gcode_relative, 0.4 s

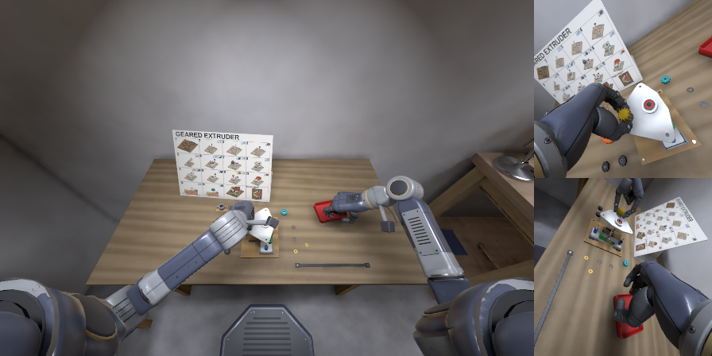R 426 -251 127, 0 0 -100, 34 94 0, 14, tips 17 26 106, 17 68 108, 6 44 74, -10 40 66, -22 39 60. L 414 60 125, 2 -9 -100, -100 -4 -2, 18, tips 15 -29 124, 23 -64 125, 7 -61 125, -10 -43 56, -22 -41 51. Base. Head 0 50. Camera 110 -1 734, 64 0 -77, 0 -100 0

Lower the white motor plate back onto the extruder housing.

T1 G91 G1 X0.0 Y0.0 Z0.0 A0.0 B0.0 C0.0 S14.7
T2 G91 G1 X-0.5 Y-0.3 Z-10.8 A-0.9 B-0.4 C-1.0 S3.2
T2 M100 (thumb) -1.0 0.1 0.1
T2 M100 (middle) -0.3 -1.6 1.2
